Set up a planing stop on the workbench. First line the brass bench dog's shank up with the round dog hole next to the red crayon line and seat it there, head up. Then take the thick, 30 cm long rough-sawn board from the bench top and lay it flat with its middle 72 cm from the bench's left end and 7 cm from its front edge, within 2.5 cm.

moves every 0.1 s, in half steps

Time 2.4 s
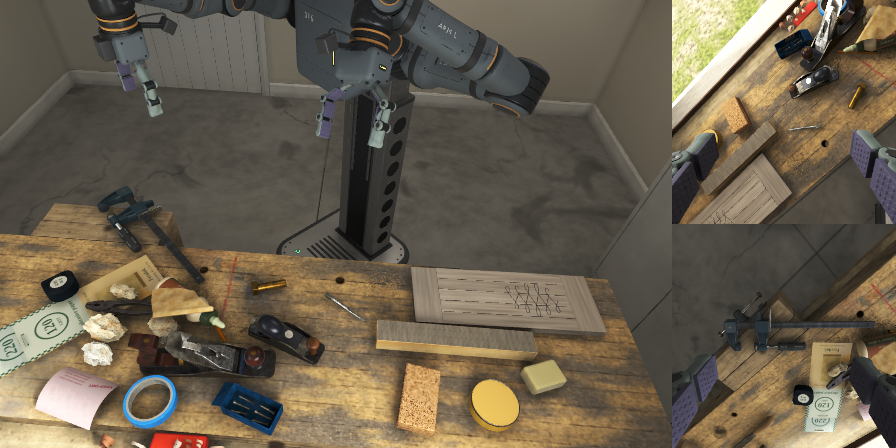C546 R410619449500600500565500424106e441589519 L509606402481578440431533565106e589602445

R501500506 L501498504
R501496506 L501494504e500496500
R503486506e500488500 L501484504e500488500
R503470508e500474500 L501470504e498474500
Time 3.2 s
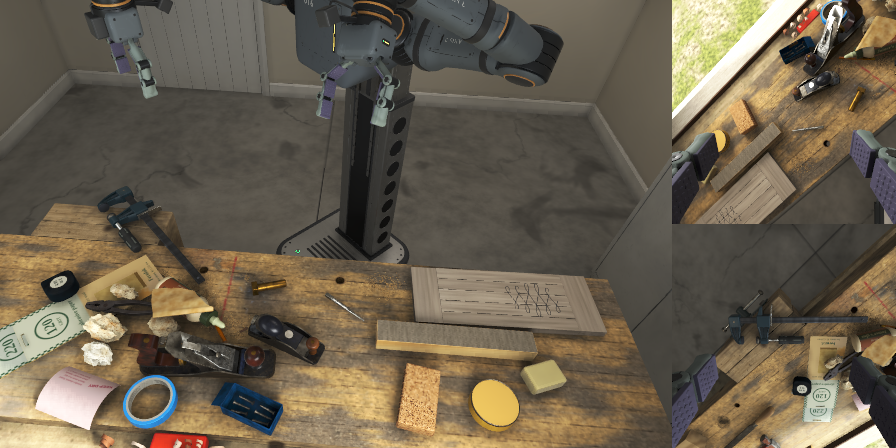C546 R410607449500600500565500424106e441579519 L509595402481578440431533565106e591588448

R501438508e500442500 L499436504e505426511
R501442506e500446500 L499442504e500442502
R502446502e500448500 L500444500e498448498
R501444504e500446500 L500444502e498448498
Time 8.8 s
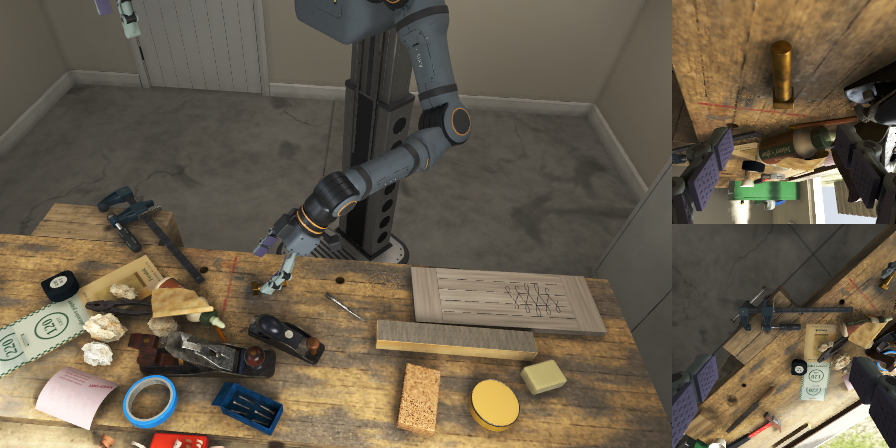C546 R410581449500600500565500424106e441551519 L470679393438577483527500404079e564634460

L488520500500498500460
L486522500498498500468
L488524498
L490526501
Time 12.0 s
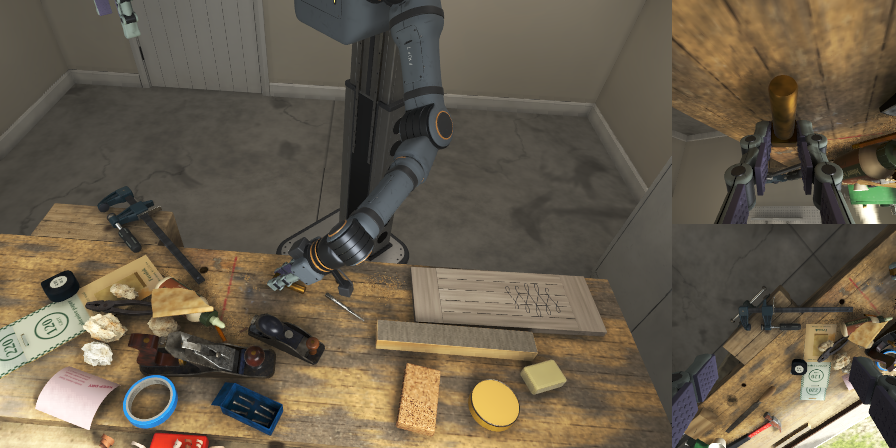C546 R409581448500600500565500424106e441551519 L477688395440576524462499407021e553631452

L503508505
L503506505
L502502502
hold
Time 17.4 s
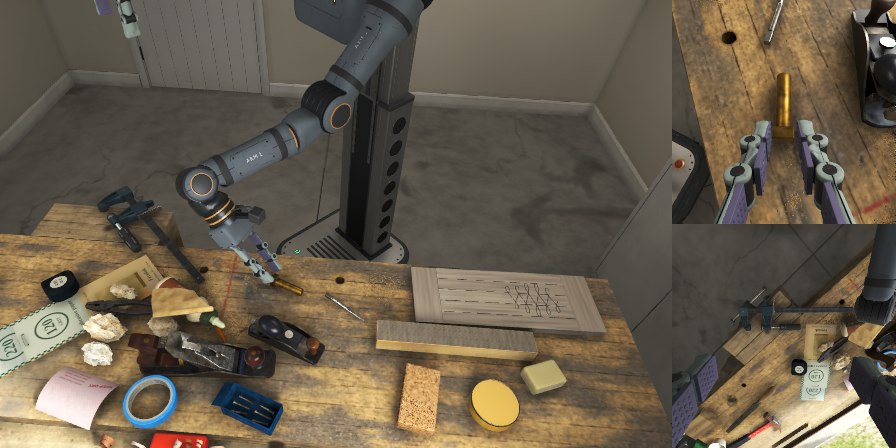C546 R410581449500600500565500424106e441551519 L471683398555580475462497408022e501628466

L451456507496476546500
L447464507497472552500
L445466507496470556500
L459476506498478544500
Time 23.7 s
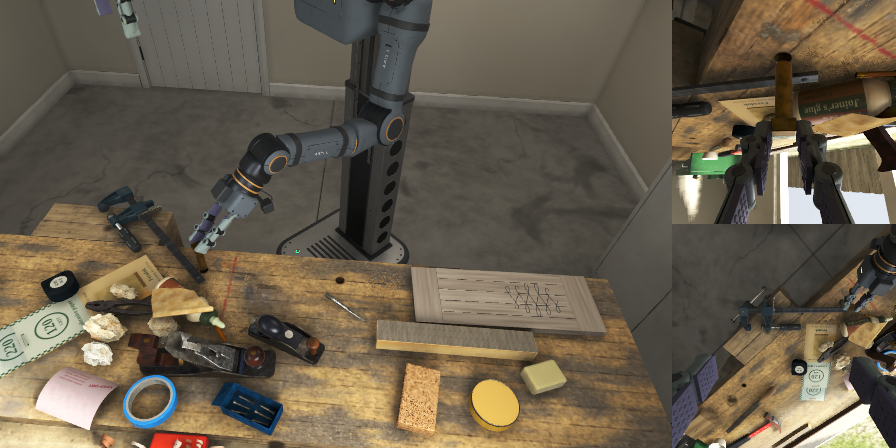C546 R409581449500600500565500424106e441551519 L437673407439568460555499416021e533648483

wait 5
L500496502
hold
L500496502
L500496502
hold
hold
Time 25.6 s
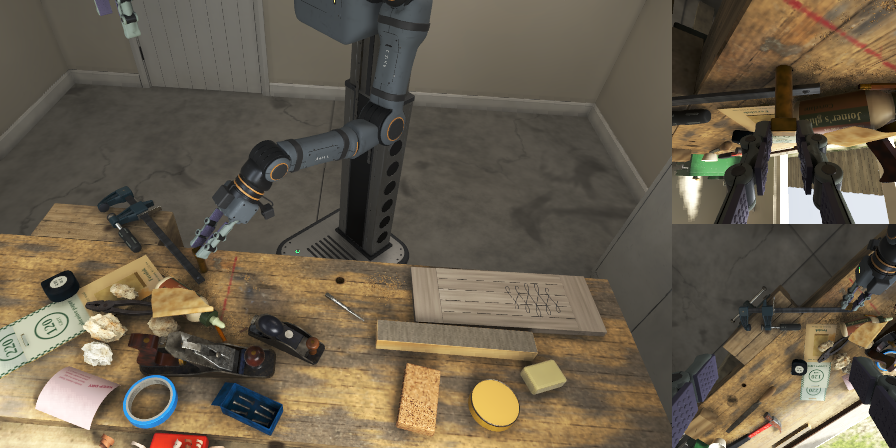C546 R410581449500600500565500424106e441551519 L437677407438567460554501416021e533648483

L500510502
L499510504
L499510504
L501510504
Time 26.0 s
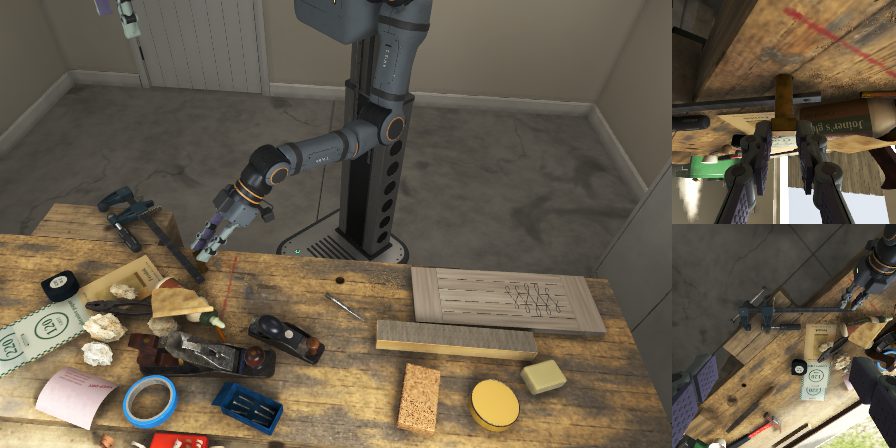C546 R410581449500600500565500424106e441551519 L437680407438567460554501416021e533648483

L501510504
L501510504
L502510502
L502510502
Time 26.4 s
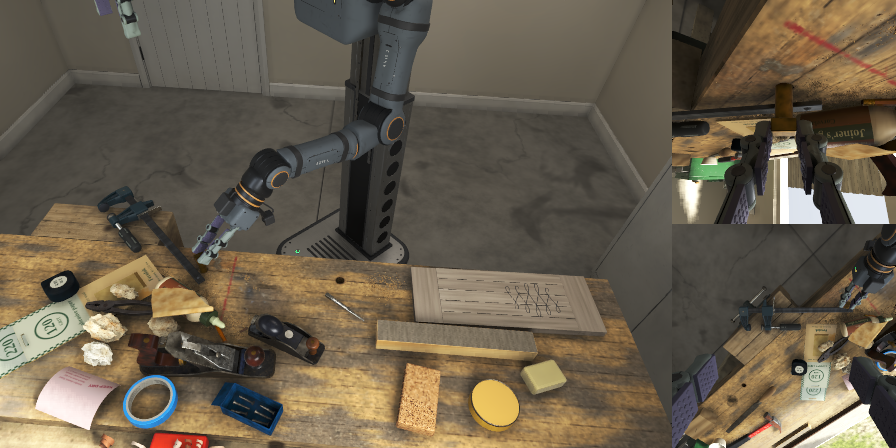C546 R410581449500600500565500424106e441551519 L437682407438567460554501416021e533648484

L502510502
L501510504
L499510504
L499510504
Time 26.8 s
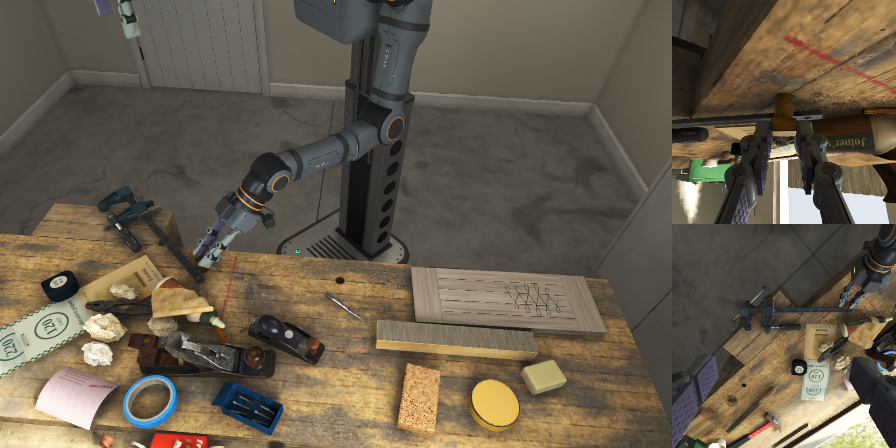C546 R410581449500600500565500424106e441551519 L437684407438567460554501416021e533648484

L500512502
L502510502
L501510504
L501510504
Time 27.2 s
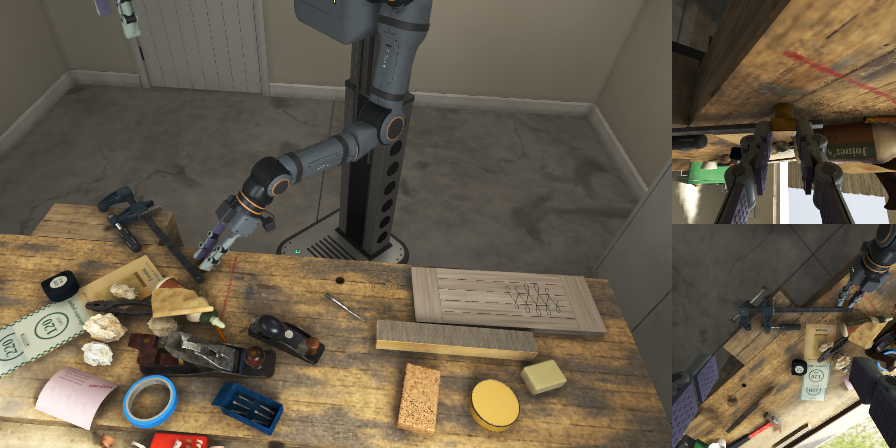C546 R410581449500600500565500424106e441551519 L437687407438567460554501416021e533649484

L501512504
L499510504
L499510504
L500510502
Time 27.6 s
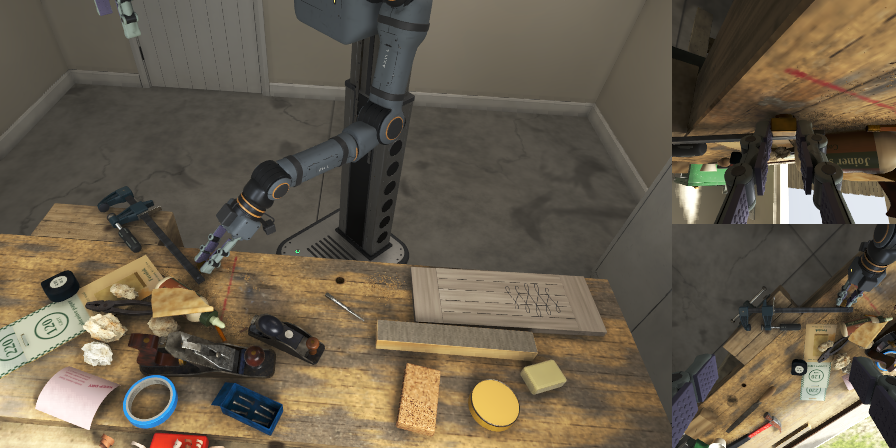C546 R410581449500600500565500424106e441551519 L437690407438568460554501416021e533649484

L502508502
hold
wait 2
L500498502500500500500
hold
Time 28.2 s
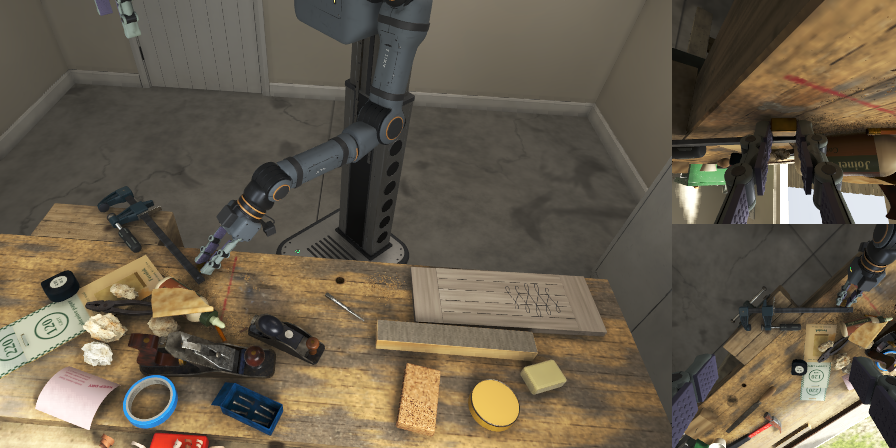C546 R410581449500600500565500424106e441551519 L437690407438567460554501416021e533649484

hold
hold
L500498502500500500525
hold
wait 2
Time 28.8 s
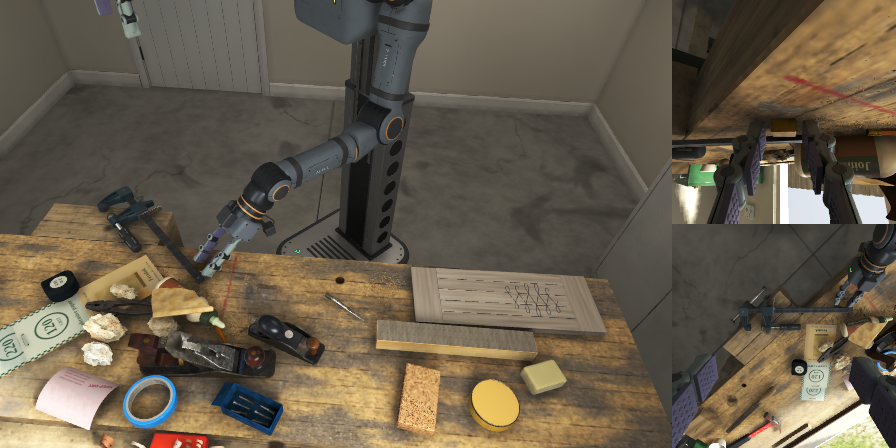C546 R410581449500600500565500424106e441551519 L437690407438567460554501416039e533648484

hold
hold
hold
L501492504
L503486505
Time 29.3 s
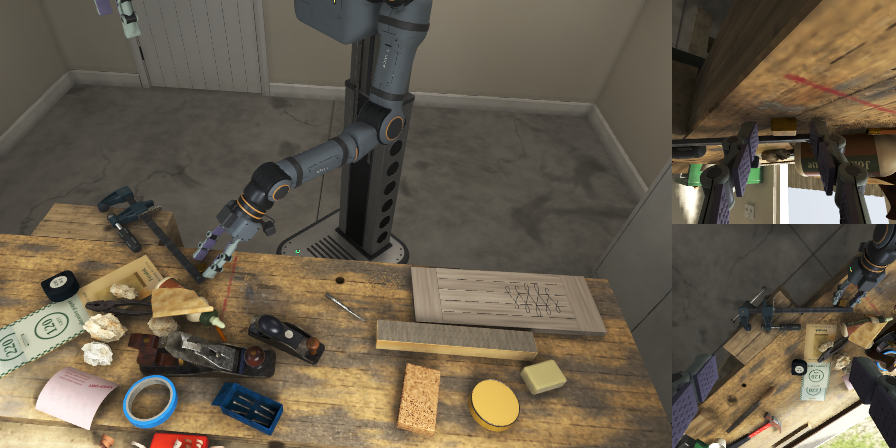C546 R410581449500600500565500424106e441551519 L437690407438567460554501416046e533649484

L514474504501502496500
L526464500501502492500
L548458490502506486500
L569460479505508478500
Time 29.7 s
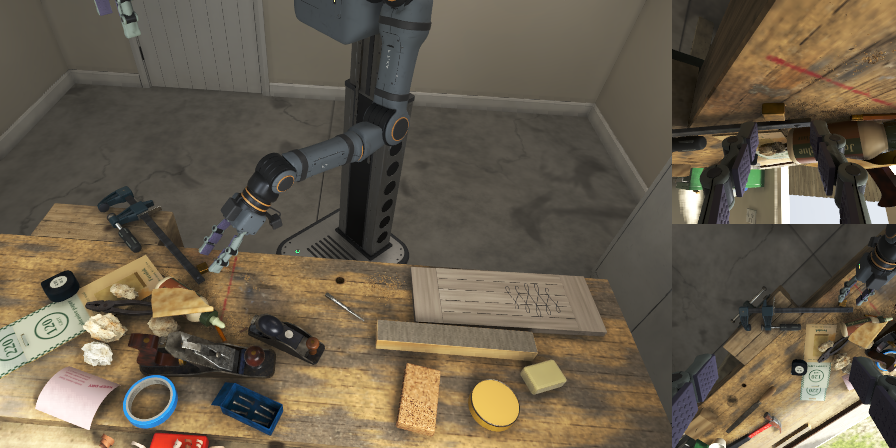C546 R409581449500600500565500424106e441551519 L442684406441571462553499415046e536648483

L593466468508512471500
L613474459509514463500
L621480454510516459500
L626484453510516457500
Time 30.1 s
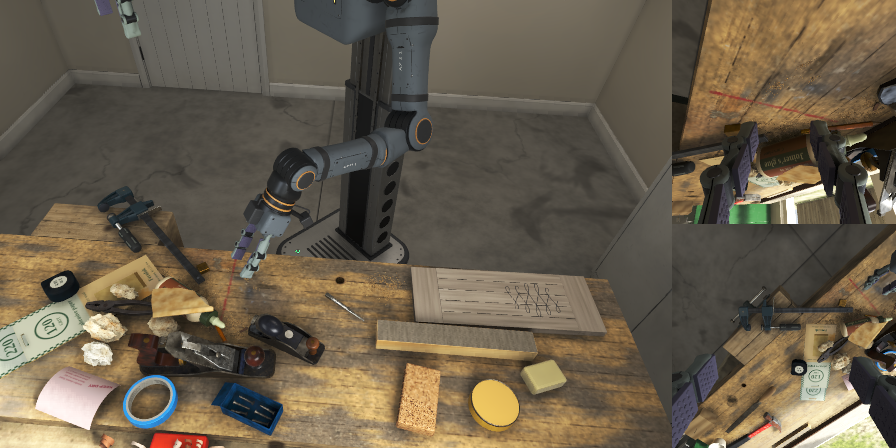C546 R410581449500600500565500424106e441551519 L462680399455584471544493411046e547644470

L626484453510516457500
L628484453510516457500
L628484453510516457500
L628484453510516455500
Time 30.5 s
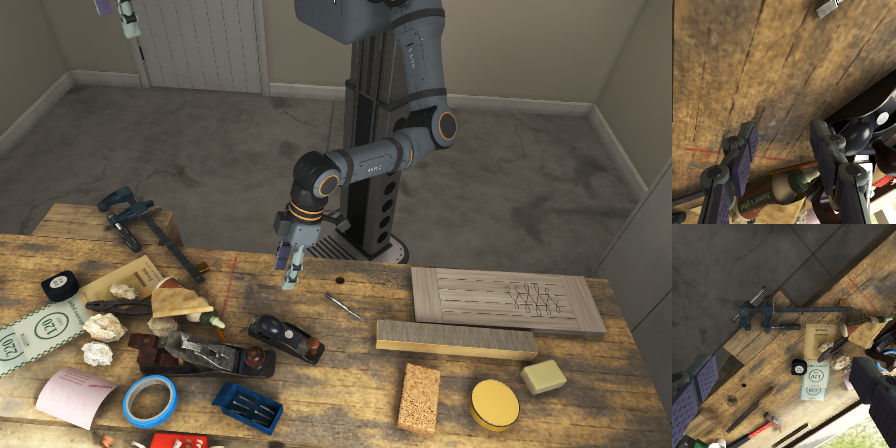C546 R410581449500600500565500424106e441551519 L484678391475595480533489406046e557635458

L626484453510516455500
L627486455510514455500
L625486455510514457500
L627486455510514457500
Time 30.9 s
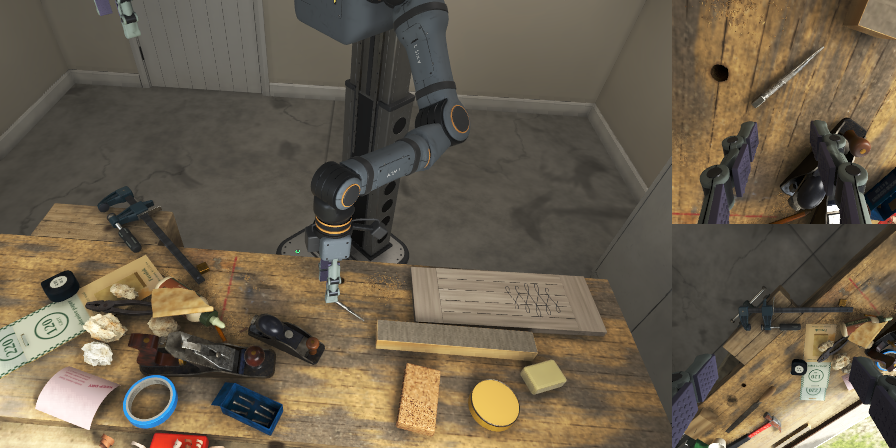C546 R410581448500600500565500424106e441551519 L505676382499599488521488403046e560628451

L627486455510516457500
L627488457510516455500
L625488456510516455500
L625488456510516455500
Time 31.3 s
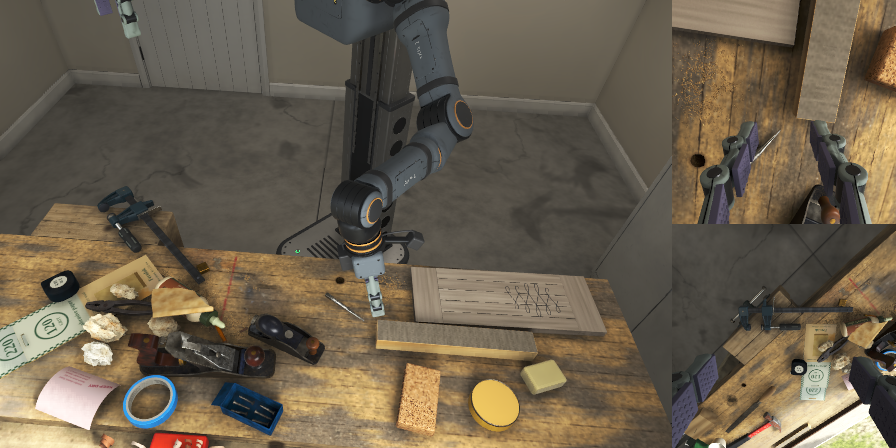C546 R410581448500600500565500424106e441551519 L527674374524597493509491401046e560623446

L627488457510516457500
L627490457510516457500
L619490460510516459500
L604492466507514463500
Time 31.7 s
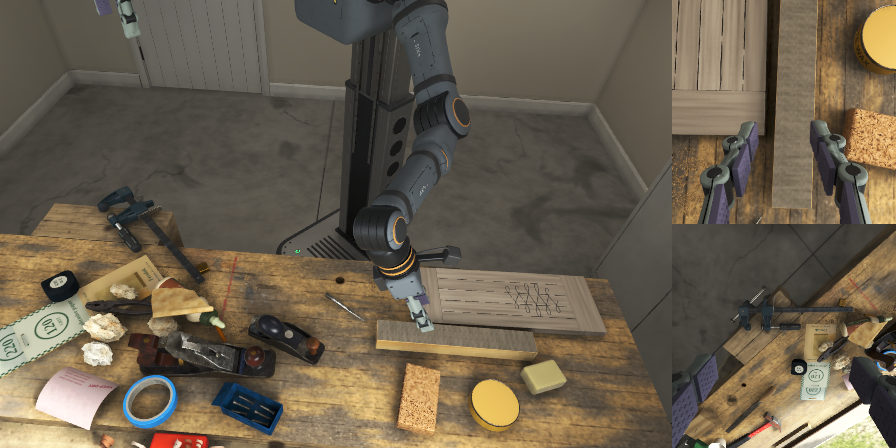C546 R410581448500600500565500424106e441551519 L549673366546588497498497400046e557620443

L580492477506510471500
L556494485503508478500
L531494492
L516496498
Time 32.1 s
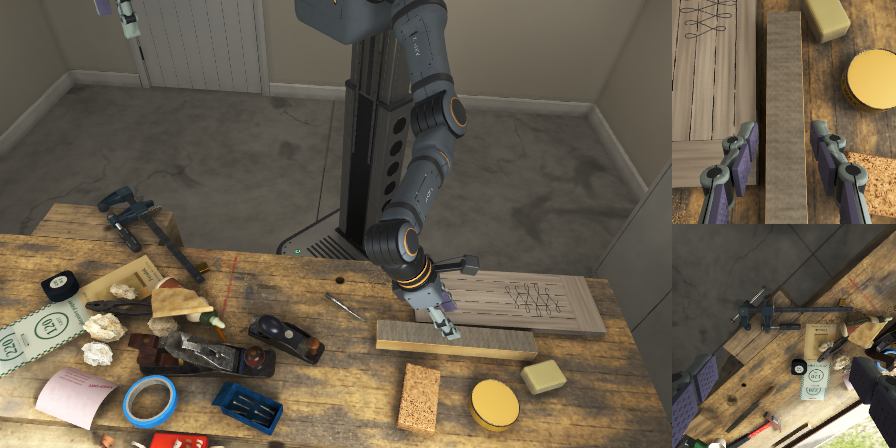C546 R409581448500600500565500424106e441551519 L558672363556583497493500400046e555619442

hold
hold
hold
L499504504500500498510
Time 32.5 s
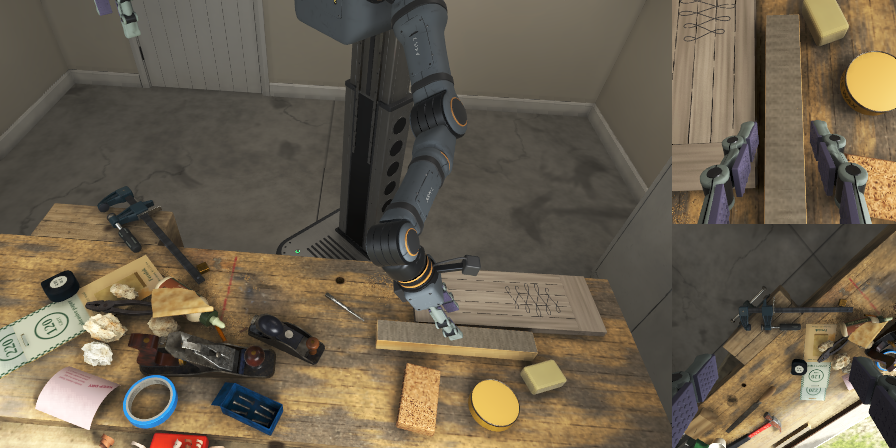C546 R410581448500600500565500424106e441551519 L559672363557582496493500400046e555619442

L499512504
L499524504
L501532504
L501540506498502498500
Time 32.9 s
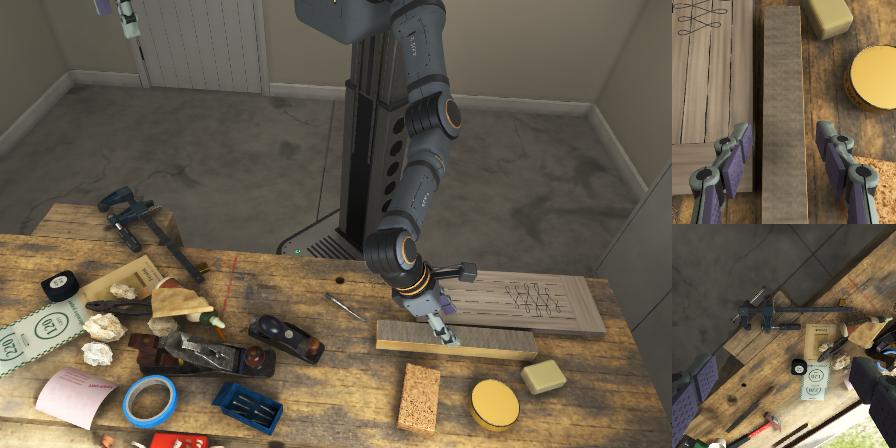C546 R409581448500600500565500424106e441551519 L559677363557582497493501400056e552620442

L501540506
L501536506
L501530504
L499520504
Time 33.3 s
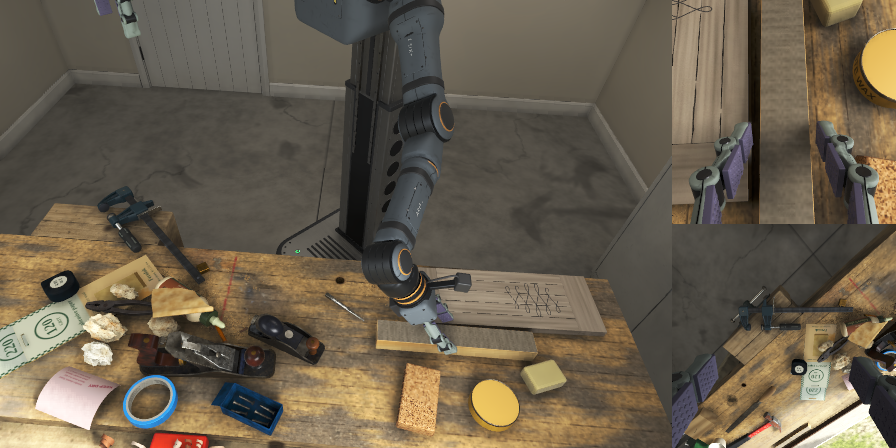C546 R410581448500600500565500424106e441551519 L559684363558581496493500400056e549621442

L499512504
hold
hold
hold
hold
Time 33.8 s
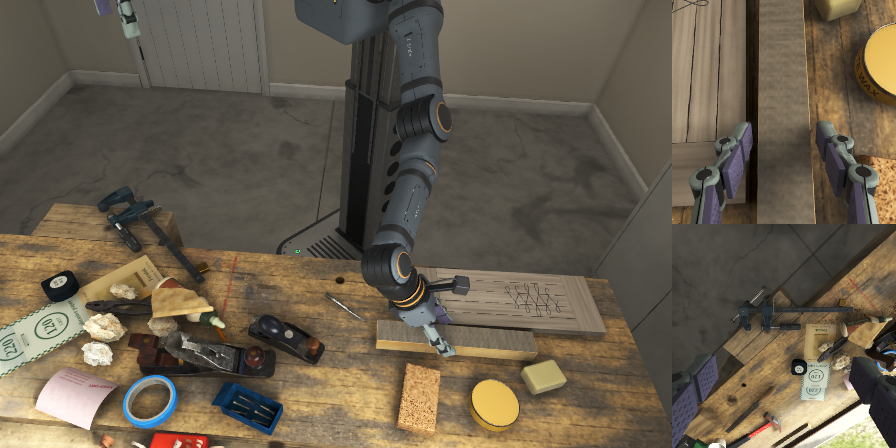C546 R410581448500600500565500424106e441551519 L559686363558581496492500400056e548621442

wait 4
L501496504500500500477
hold
hold
L501496506
hold
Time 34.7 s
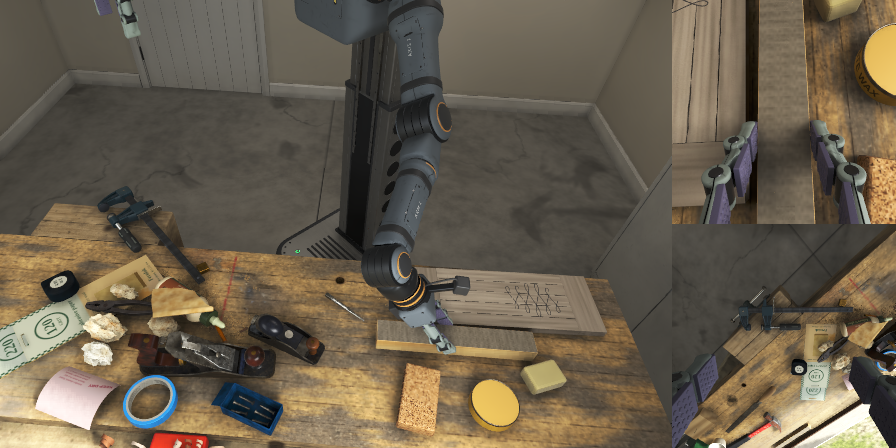C546 R410581448500600500565500424106e441551519 L559686363558581496492500400045e548621442

hold
hold
hold
L501492504
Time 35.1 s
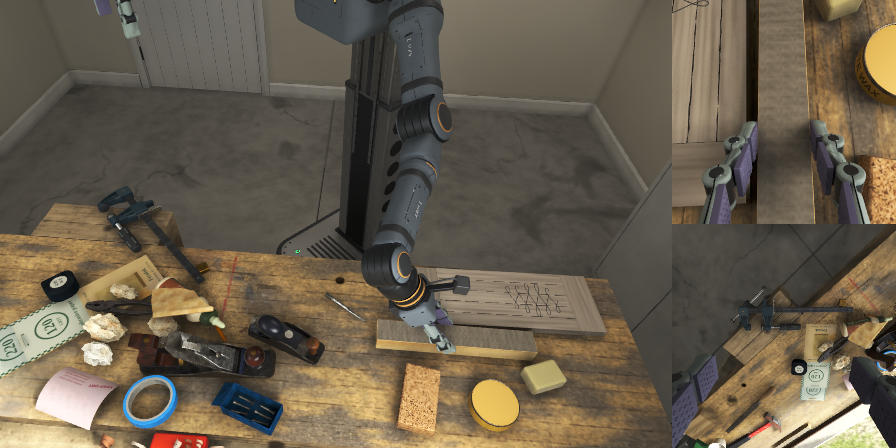C546 R409581448500600500565500424106e441551519 L559686363558581496492500400044e549621442

L499486504
L493476507
L478466511
L457458518
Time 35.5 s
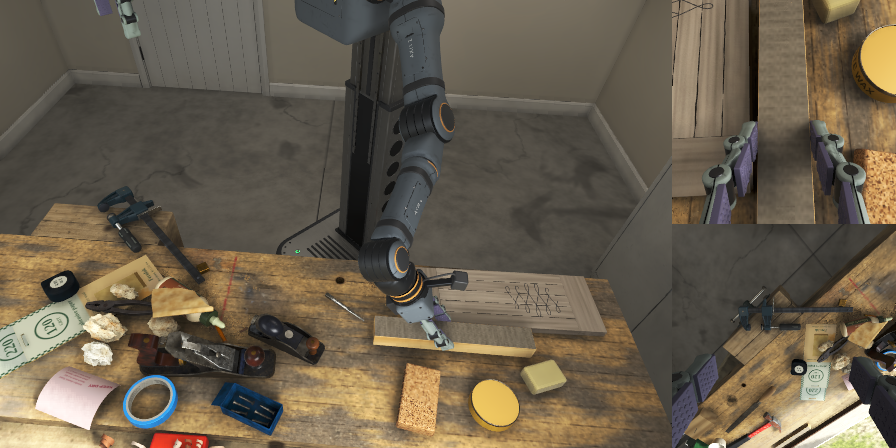C546 R410581448500600500565500424106e441551519 L556682364558581496492500400044e550622443

L432456525
L411462532
L394472538
L385482543
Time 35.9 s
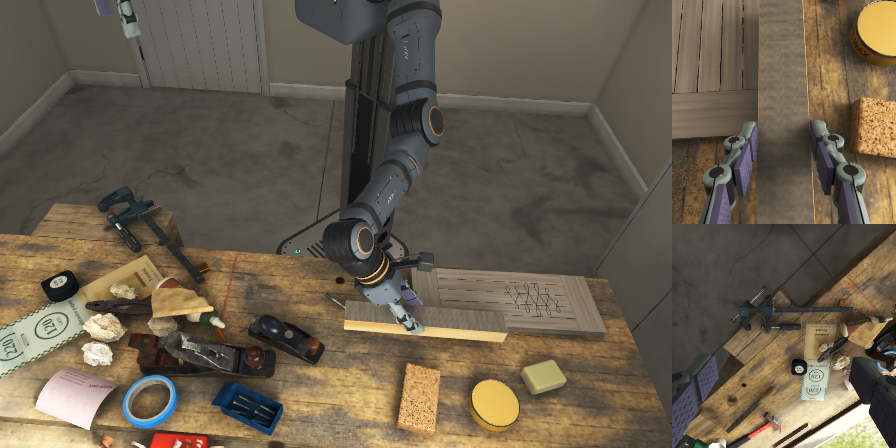C546 R409581448500600500565500424106e441551519 L540677369558581496492500400044e545624444

L379488546
L380494548
L382496551
L384496555
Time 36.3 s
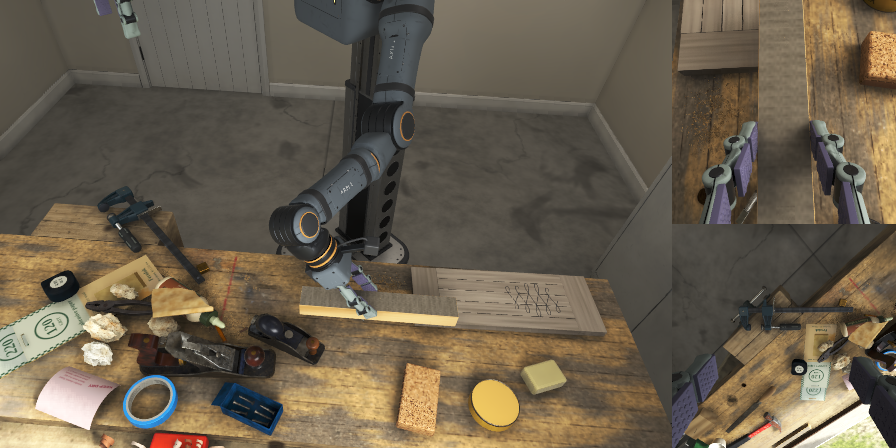C546 R409581448500600500565500424106e441551519 L519676376558581496493500400044e532627447

L385496559
L387496561
L386496563
L390498564
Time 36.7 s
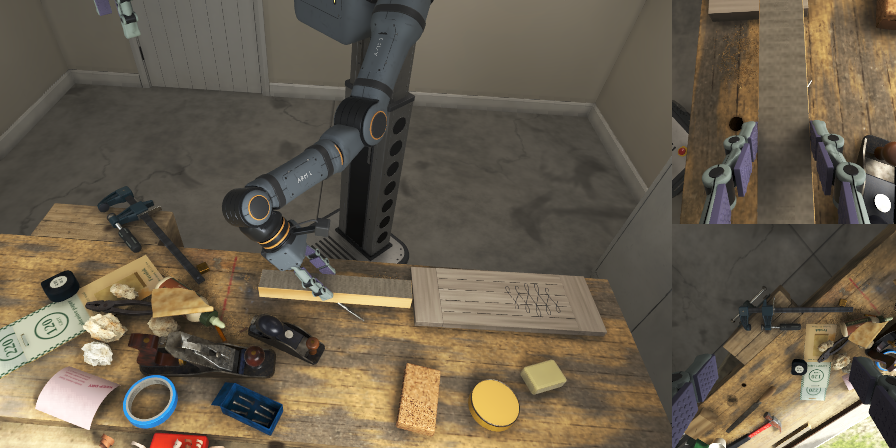C546 R409581448500600500565500424106e441551519 L498676386558581496493500400044e518628452

L396502565
L407510562
L416518557
L427522551
